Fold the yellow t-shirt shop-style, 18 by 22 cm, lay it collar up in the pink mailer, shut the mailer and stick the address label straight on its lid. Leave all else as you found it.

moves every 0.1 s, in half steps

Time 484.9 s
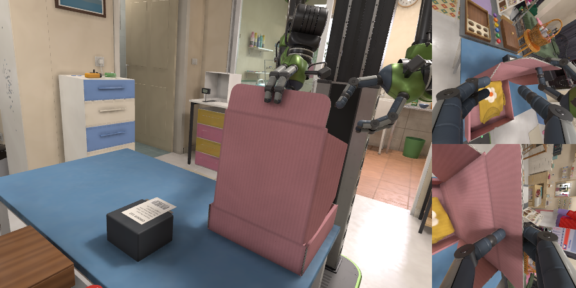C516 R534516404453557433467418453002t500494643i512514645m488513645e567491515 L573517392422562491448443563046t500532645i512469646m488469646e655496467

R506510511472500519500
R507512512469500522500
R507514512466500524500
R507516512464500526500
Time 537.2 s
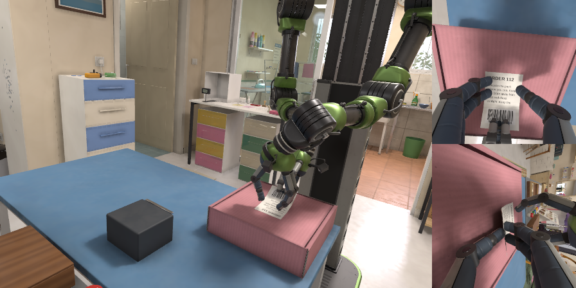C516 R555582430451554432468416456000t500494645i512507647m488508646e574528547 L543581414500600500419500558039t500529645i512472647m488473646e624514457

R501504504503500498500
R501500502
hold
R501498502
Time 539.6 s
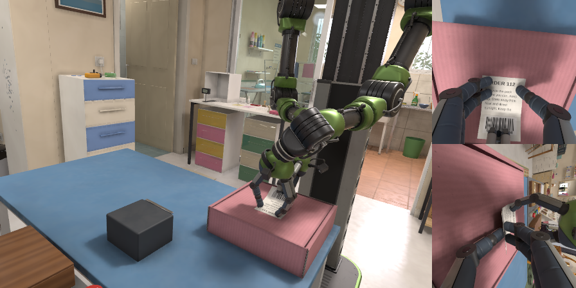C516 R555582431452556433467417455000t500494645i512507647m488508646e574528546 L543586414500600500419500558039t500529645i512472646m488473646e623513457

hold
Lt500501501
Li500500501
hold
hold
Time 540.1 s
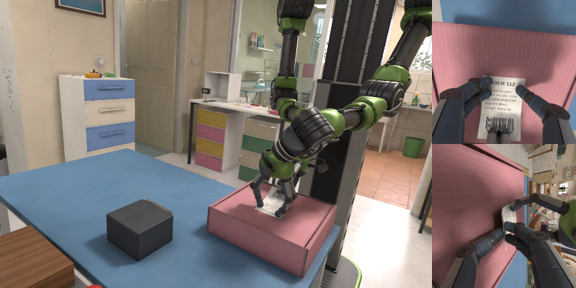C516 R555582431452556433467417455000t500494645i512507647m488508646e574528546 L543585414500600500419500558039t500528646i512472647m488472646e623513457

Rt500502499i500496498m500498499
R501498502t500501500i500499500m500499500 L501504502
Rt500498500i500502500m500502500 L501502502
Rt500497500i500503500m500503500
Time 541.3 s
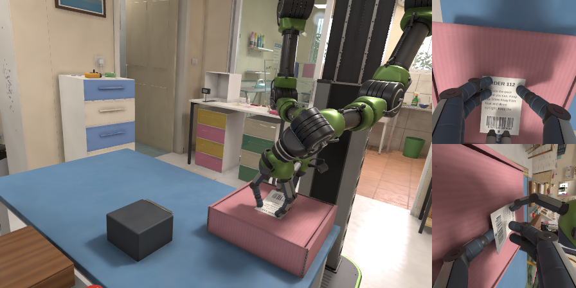C516 R555582430452556433467417455020t500479645i512516647m488516647e574528546 L543585413500600500419500558040t500529645i512472646m488472646e623513457

Rt500502500
R504496505t500502500 L502504503i500499501
Rt500502500
R504496505t500502500
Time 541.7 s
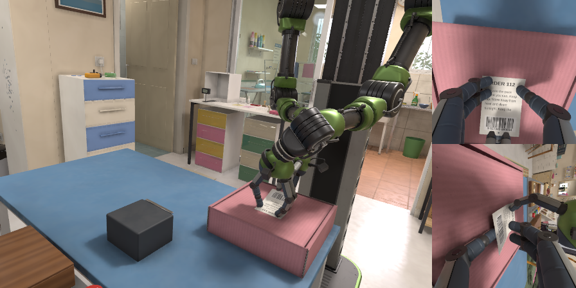C516 R555582431452556433467417455018t500481645i512516647m488516647e574528546 L543585413500600500419500558040t500529645i512472646m488472646e623513457

R506496508t500502500
R507496512t500502500 Lt500501501i500498501
R511498517t500502500
R513496520
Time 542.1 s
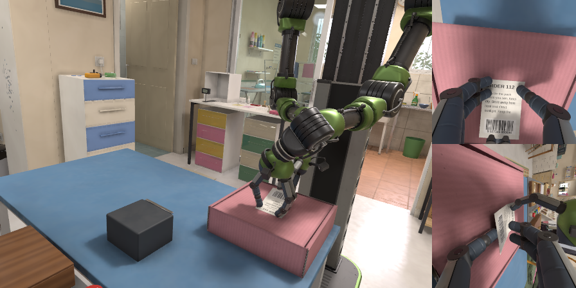C516 R557581433452556433467417455016t500483646i512516647m488516647e574528548 L542585414500600500419500558041t500530646i512472647m488472646e623513457

R515496519
R515496519t500501499 L501504502t500499500
R516496520
R517496522 L503504500i500500499
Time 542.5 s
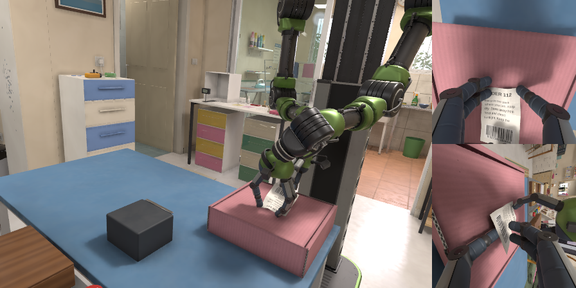C516 R559581435452556433467417455015t500484645i512516647m488516647e573529551 L542585414500600500419500558041t500529646i512471647m488472646e623513457

R514496517
R507496512
Li500501500
Rt500499501 Lt500500499
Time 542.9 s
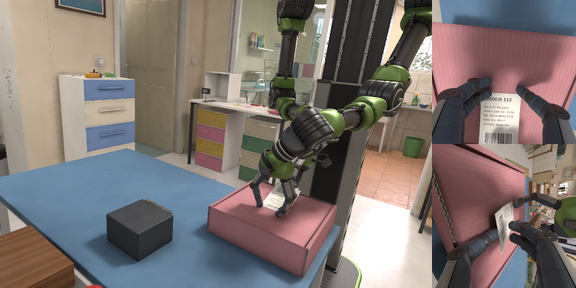C516 R560580438452556433467417455015t500484645i512516647m488516647e573529553 L542586414500600500419500558040t500529646i512472646m488472646e623513457

hold
L502504503
L502504503
hold
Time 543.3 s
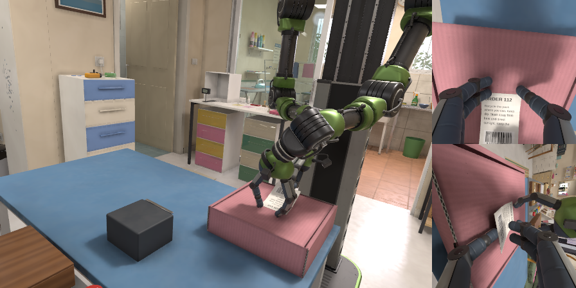C516 R560580438452556433467417455016t500483646i512516647m488516647e573529553 L543586413500600500419500558040t500529645i512472646m488472646e623513457

L501498502
L502496503t500500501i500500501
L505492506
L507492509
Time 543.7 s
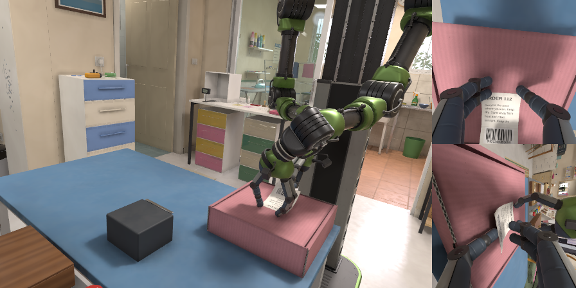C516 R560580438452556433467417455016t500483646i512516647m488516647e573529553 L543585414500600500419500558040t500529646i512472647m488472646e623513457

L510492513
Rt500500499 L511496514
L511496517
L511498517
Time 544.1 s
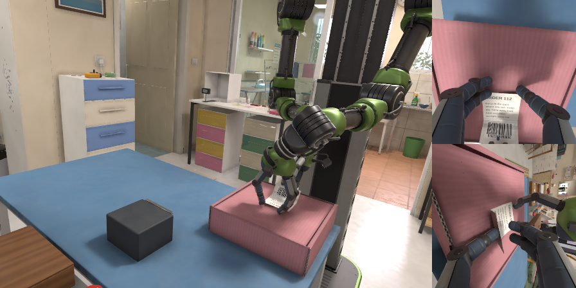C516 R560580438452556433467417455016t500483645i512516647m488516647e573529553 L544584416500600500419500558040t500529646i512472647m488472646e625515459

L512500519
L512500516
L512500516
Rt500499501 L511502514
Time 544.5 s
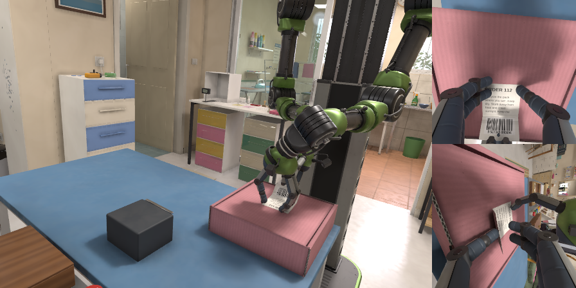C516 R560580438452556433467417455016t500483645i512516647m488516647e573529553 L546585419500600500419500558040t500529646i512472647m488472646e628517461

L510506513
L507506509
hold
hold
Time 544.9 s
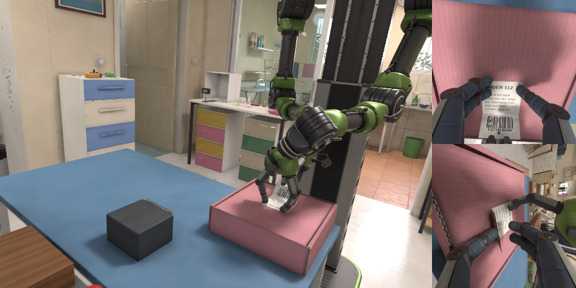C516 R560580438452556433467417455017t500482646i512516647m488516647e573529553 L547585420500600500419500558040t500529646i512472647m488472646e629518463

Rt500501500 Li500500499
hold
Rt500502499 Lt500500499
L501502502
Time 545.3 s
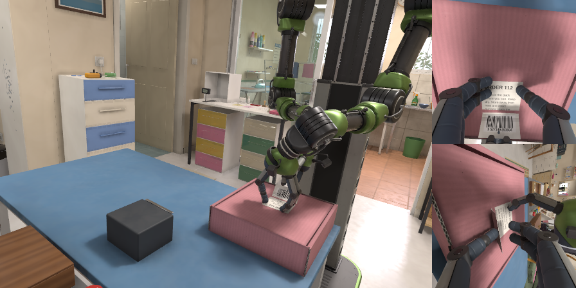C516 R560580438452556433467417455017t500482646i512516647m488516647e573529553 L547586420500600500419500558040t500529645i512472646m488472646e629518463

L501504502
L501504502
Rt500502499
L501506502t500497500i500502500m500503500
Lt500493498i500505499m500506499
Lt500489498i500508499m500508499
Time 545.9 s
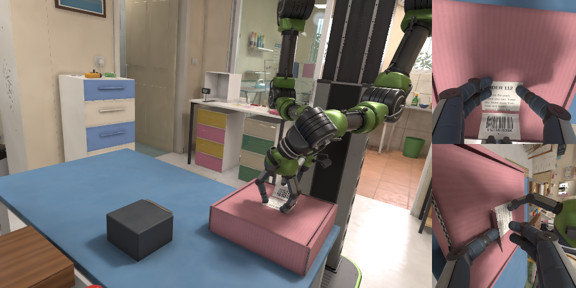C516 R560580438452556433467417455017t500482645i512516647m488516647e573529553 L547586420500600500419500558037t500527645i512473646m488473646e629518463

L501504502t500492498i500506499
Rt500502500 Lt500506502i500497501m500497501
L500504503i500494502
Li500492502m500494502
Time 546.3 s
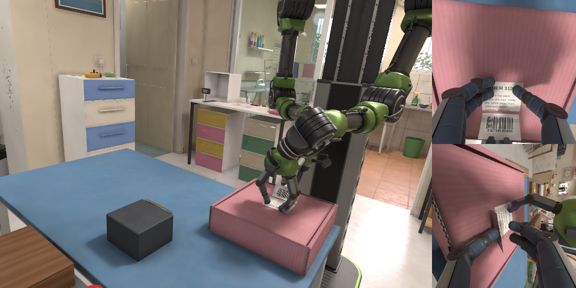C516 R560580438452556433467417455016t500483645i512516647m488516647e573529553 L547586420500600500419500558029t500523644i512477645m488476646e629518463

L501506502t500506502i500493502m500494502
Lt500506501
Lt500505501i500494501m500495501
Rt500501499 Lt500505501i500494501m500495501
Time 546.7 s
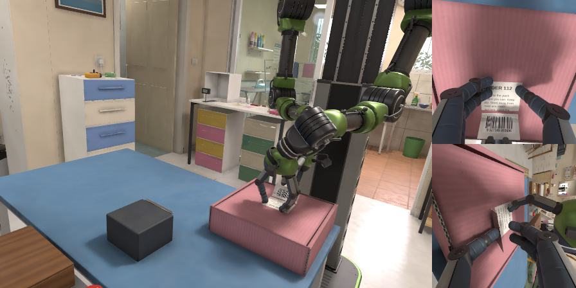C516 R560580438452556433467417455015t500484646i512516647m488516647e573529553 L547586420500600500419500558038t500528645i512473646m488474646e629518462

Li500495501
Rt500499500 Lt500504501m500495501
Lm500495501
Li500497501m500495501
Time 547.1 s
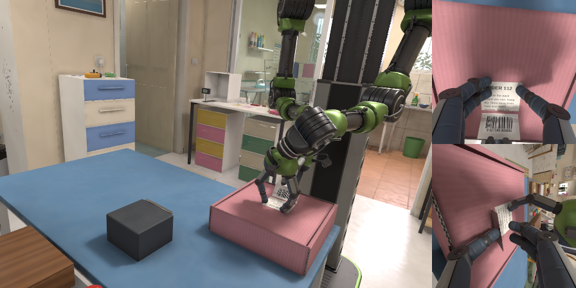C516 R560580438452556433467417455015t500484645i512516647m488516647e573529553 L547586420500600500419500558040t500529645i512471647m488472646e629518462

Lt500504501m500495501
R502500503
R504500505 L504506502i500498501
R507500509
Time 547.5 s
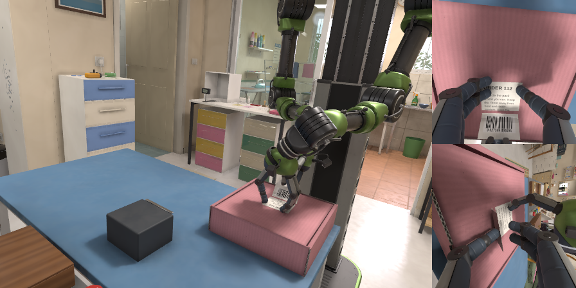C516 R560580438452556433467417455016t500483645i512516647m488516647e573529553 L547586420500600500419500558041t500529646i512471647m488471647e629518462

R511498514
R514498517 Lm500497501
R514498517 Li500498501
R511498517 Lm500498501
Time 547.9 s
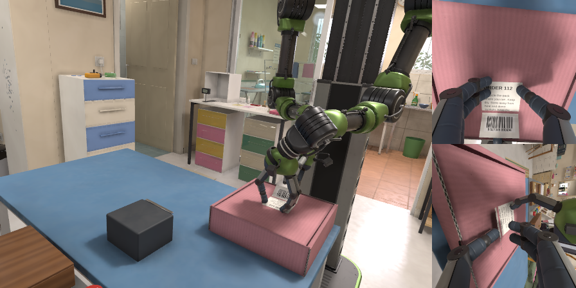C516 R562580441452556433467417455016t500483645i512516647m488516647e573529556 L547586420500600500419500558042t500530646i512472647m488471647e629518462

R512500519
R514500517
R514500517 Lt500502500i500498500m500499500
R511498514
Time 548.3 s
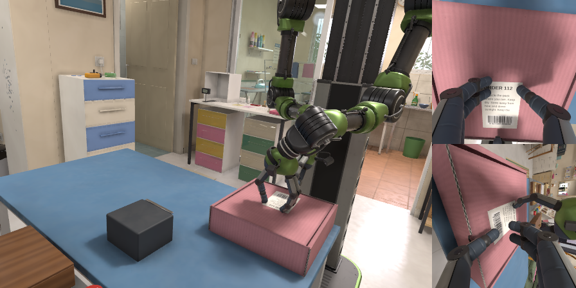C516 R564580443452556433467417455016t500483645i512516647m488516647e573528558 L547586420500600500419500558042t500530646i512472647m488471647e629518463

R509498511 Li500499500
R506498508
Lt500501501m500500501
hold
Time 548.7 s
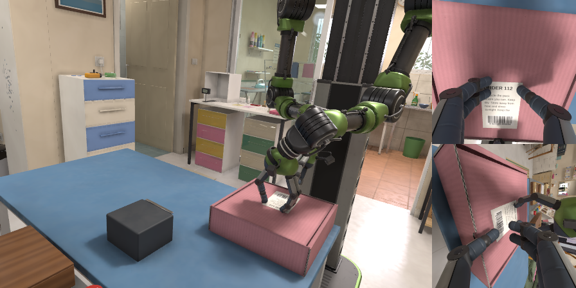C516 R566580445452556433467417455016t500483645i512516647m488516647e572528559 L547586420500600500419500558042t500530645i512472647m488471647e629518462

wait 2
Lt500501500i500501500
Lt500499500m500501500
R501498504t500493500i500507500m500507500 Lt500494500i500506500m500506500
R501492512t500484500i500515500m500515500 L502502503
R504484522t500477500i500522500m500522500 L502500503i500506500
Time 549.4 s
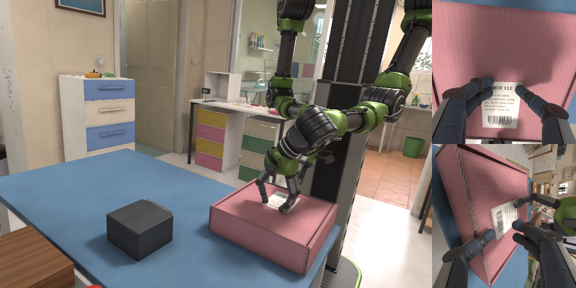C516 R566580446452556433467417455034t500474646i512525647m488525647e572528560 L547585420500600500419500558035t500527646i512475647m488475647e629518462

R505474532t500474500i500526500m500526500 L504498502t500494500i500505500m500506500
R505466542 L504494502t500496499i500504499m500503499
R501458550 L502492503t500492497i500508498m500506498
R495454555 L501490502t500489496i500510497m500508497
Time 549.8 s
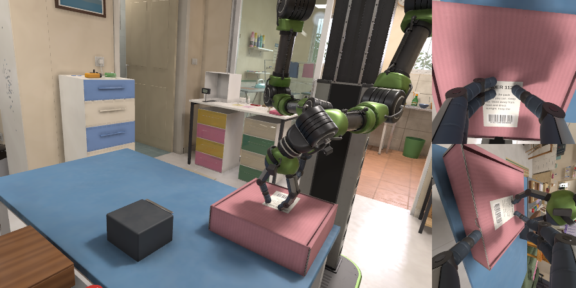C516 R566574453452556433467417455077t500452646i512546647m488546647e571528566 L547585420500600500419500558022t500520644i512481646m488481646e629518463

R488454555502500499500 L501492502t500490497m500508498
R484460551504500499500 L501494502t500504502i500498501m500497501
R488474533 Lt500507503m500495502
Li500494502m500495502
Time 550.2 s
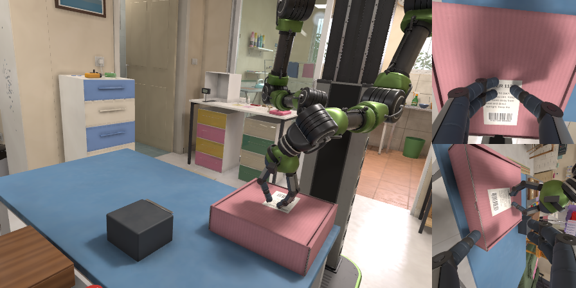C516 R563568461452558433467418453079t500451645i512547647m488547647e570526574 L547584420500600500419500558021t500520645i512482646m488481646e629518463

L503498500
hold
hold
L501498502
L501500502
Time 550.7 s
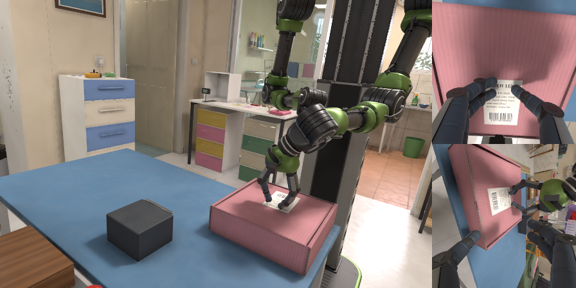C516 R563567461452558434467418453079t500451645i512547647m488547647e569526574 L548584420500600500419500558024t500521645i512480647m488480647e630518463

L501506502
L501510502
L501512502
L501512502
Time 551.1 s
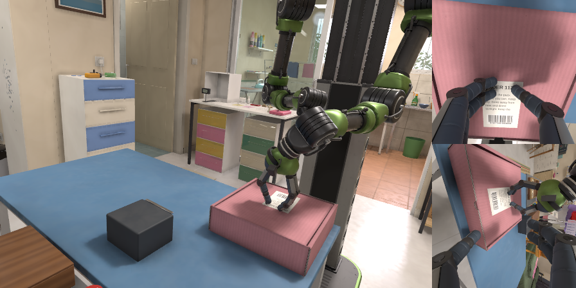C516 R563567461452558434467418453079t500451645i512547647m488547647e569526574 L547586420500600500419500558024t500521645i512480647m488480647e629518463

L501512502
L503514500
L503512500
L503510500
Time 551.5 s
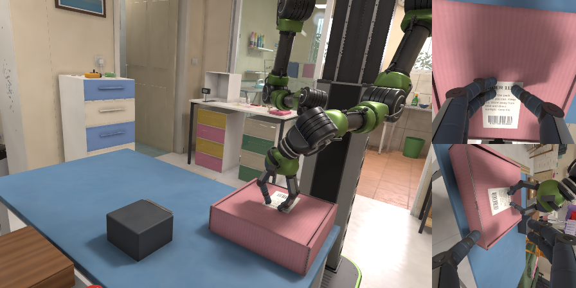C516 R564567461452557434467418453079t500451645i512547647m488547647e570526574 L547586420500600500419500558024t500521645i512480646m488480646e629518463

hold
hold
L503508500
Lt500501501
Li500501501
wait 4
R492494509 L501502502t500504500i500498500m500498500
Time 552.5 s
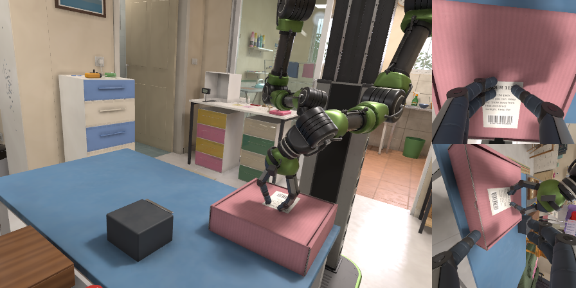C516 R563567461452557434467418453079t500451645i512547647m488547647e570526574 L547586420500600500419500558024t500521646i512480647m488480647e629518463

R484486518 L502496503i500497500
R472478529 L502492503t500504500
R466472537 L504488505t500503501
R459466545 L507486509t500500501
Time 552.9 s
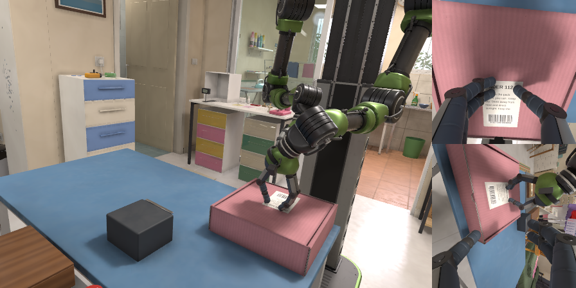C516 R559564465452558434467418453079t500451645i512547647m488547647e570525579 L548585420500600500419500558030t500525646i512478647m488478647e630518463

R457464549 L514488515t500499500
R455462550 L519490521t500498499i500501500
R454462549 L524494527
R454464549 L523498530
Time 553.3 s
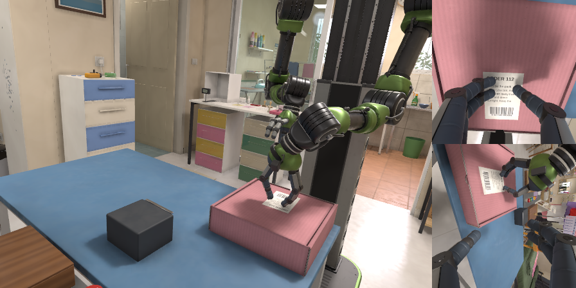C516 R551558473453558433467418453079t500451645i512547647m488547647e574522587 L550583424500600500419500558028t500523645i512478647m488478647e633520466

R454464549 L521500527
R456464547 L520502525
R458466543 L519504524
R466472537 L517508522
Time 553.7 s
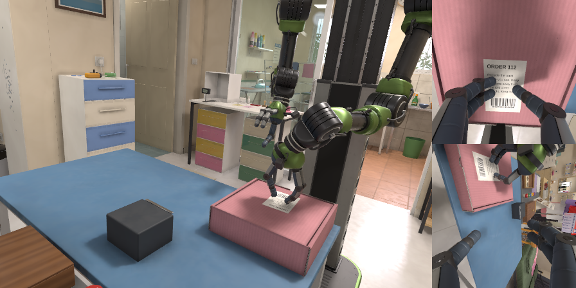C516 R543552481453558434467418453079t500451645i512547647m488547647e582519593 L554583428500600500419500558028t500523645i512478647m488478647e637523469

R474478528 L515510519
R485488517 L511508514
hold
R500498503
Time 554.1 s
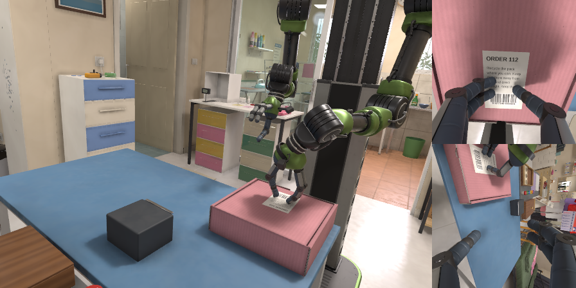C516 R539549485452558434467418453079t500451645i512547647m488547647e587518594 L555585430500600500419500558028t500523645i512478647m488478647e639524471

hold
R501498502499500498500
hold
hold
hold
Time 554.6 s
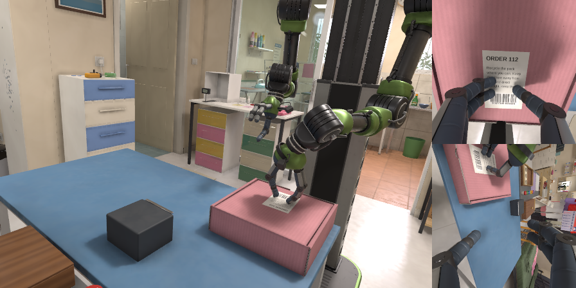C516 R539549485453558433466418453079t500451645i512547647m488547647e587518594 L555585431500600500419500558028t500523645i512478647m488478647e639524471

R503500500 L501500502
L501504502
L501508502
L501510502
L501510502
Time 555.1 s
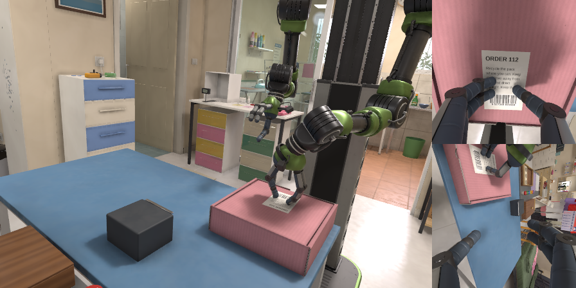C516 R539549485453558433466418453079t500451645i512547647m488547647e587518594 L555586431500600500419500558028t500523645i512478646m488478647e639524471

L503512500
L503510500
hold
Lt500500501i500499501
hold
L503508500
hold
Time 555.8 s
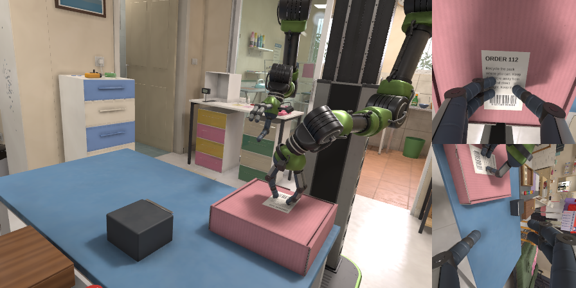C516 R539549485453558433466418453079t500451645i512547647m488547647e587518594 L555586431500600500419500558028t500523645i512478646m488478647e639524471

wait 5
Lt500501501
hold
hold
L503498500t500504500i500497501m500498500
L503496500
L503492500t500505500
L502490503t500501500i500497500
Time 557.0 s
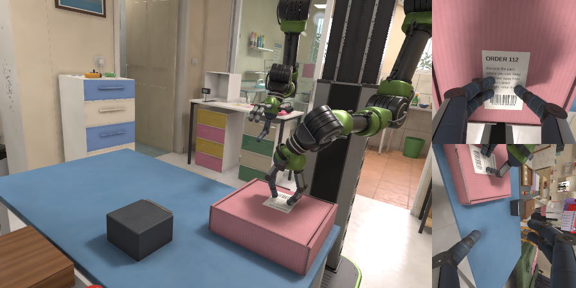C516 R539549485453558433466418453079t500451645i512547647m488547647e587518594 L555585431500600500419500558033t500526646i512476647m488476647e639524471

L506488508t500499500i500499500
L510490513i500500499
L514492517
L515492519i500501500
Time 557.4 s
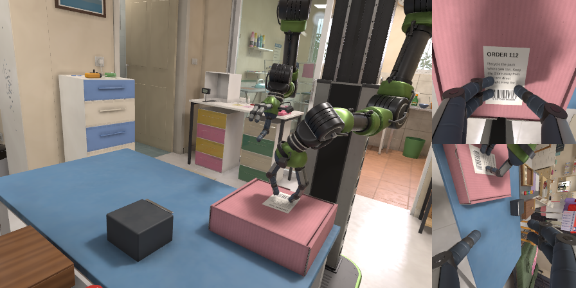C516 R539549485453558433466418453079t500451645i512547647m488547647e587518594 L557584432500600500419500558033t500525646i512476647m488476647e641524473

L516496520
L516498520
L515502519
L514504517
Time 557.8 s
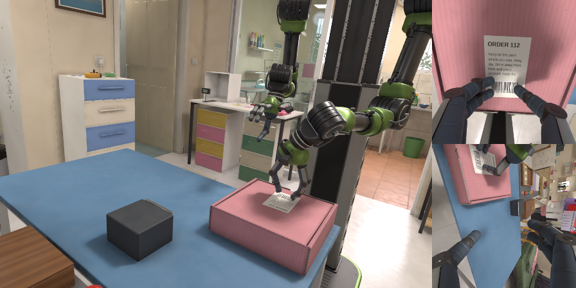C516 R539549485453558433466418453079t500451645i512547647m488547647e587518594 L559583435500600500419500558032t500525646i512476647m488476647e644525475

L514510517
L512510516
hold
L505504506
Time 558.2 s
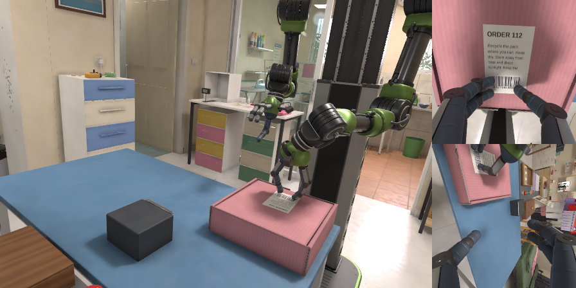C516 R539549485453558433466418453079t500451645i512547647m488547647e587518594 L561585438500600500419500558032t500525646i512476647m488476647e646526477

hold
L501500502
hold
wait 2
L501502502
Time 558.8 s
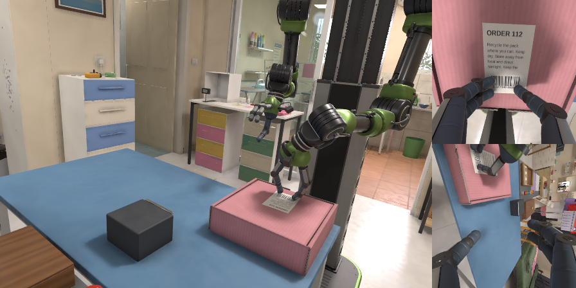C516 R539549485453558433466418453079t500451645i512547647m488547647e587518594 L561585438500600500419500558032t500525646i512476647m488476647e646526477

L501506502
L501508502
L503510500
L503510500
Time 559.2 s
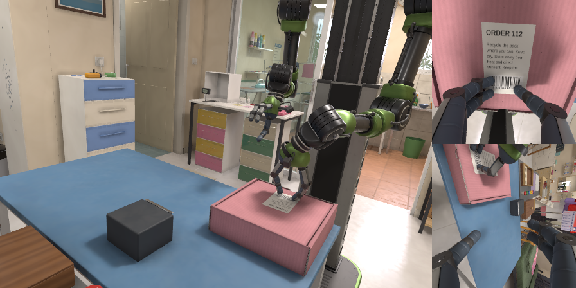C516 R539549485453558433466418453079t500451645i512547647m488547647e587518594 L561586438500600500419500558032t500525646i512476647m488476647e646526477

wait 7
L503510500
hold
hold
L503508500i500501500
hold
hold
L503506500t500502500i500498500m500498500
L503504500t500503500
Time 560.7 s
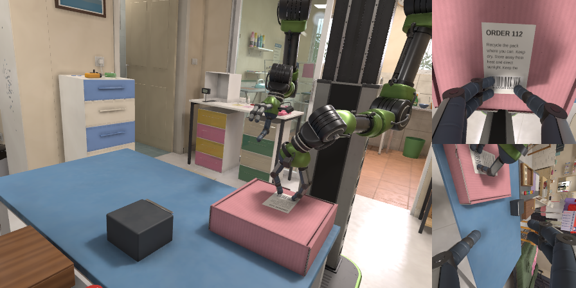C516 R539549485453558433466418453079t500451645i512547647m488547647e587518594 L561586438500600500419500558032t500525645i512476646m488476647e646526477

L501502502
Lt500503500i500497500
L501500502t500503500m500498500
L502502499
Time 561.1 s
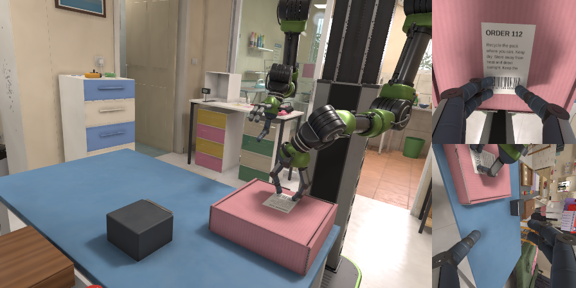C516 R539549485453558433466418453079t500451645i512547647m488547647e587518594 L561586438500600500419500558036t500527645i512474646m488475646e646526477

L500502497i500498501
L499502496
L499502496t500495499i500503500m500504499
L498502494t500491498i500506499m500507499
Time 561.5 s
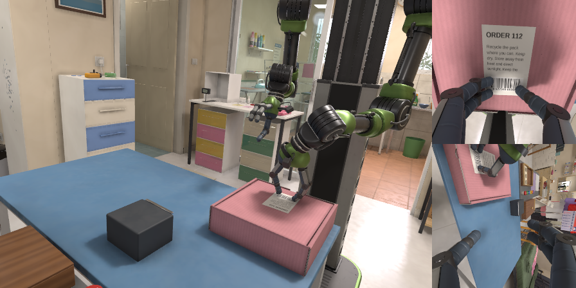C516 R539549485453558433466418453079t500451645i512547647m488547647e587518594 L560586437500600500419500558034t500526645i512475646m488475646e645526477

L497502492t500489497i500507498m500508498
L495502494t500503501i500499501m500497501
L495502494t500506502i500495502
L496500495
